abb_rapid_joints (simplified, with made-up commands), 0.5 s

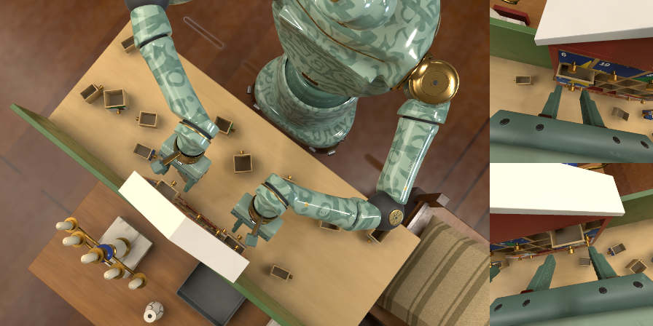R joints 130 23 -112 94 106 -78 95, 620 -93 265, 54 0 -84, 1 -100 0, 60. L joints 84 25 -60 98 87 -121 98, 627 118 222, 56 0 -83, 0 -100 0, 33. Torso joints 255. Base. Camera 569 84 1335, -8 -6 -100, -62 79 0
T_ROB_R: MoveAbsJ [129.5,22.7,-112.2,94.0,106.3,-78.5,95.2], v10, fine, tool0;
T_ROB_R: g_MoveTo 59.6;
T_ROB_L: MoveAbsJ [84.5,24.6,-59.7,97.7,86.6,-120.7,98.4], v10, fine, tool0;
T_ROB_L: g_MoveTo 32.8;
Set_torso [254.9];
Set_base [0.0,0.0,0.0];

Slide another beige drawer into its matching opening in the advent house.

T_ROB_R: MoveAbsJ [129.8,23.1,-112.5,95.8,103.5,-77.9,97.3], v20, fine, tool0;
T_ROB_R: g_MoveTo 16.0;
T_ROB_L: MoveAbsJ [84.5,24.8,-59.7,98.0,86.8,-120.8,98.6], v10, fine, tool0;
T_ROB_L: g_MoveTo 18.1;
Set_base [-0.1,0.0,0.0];
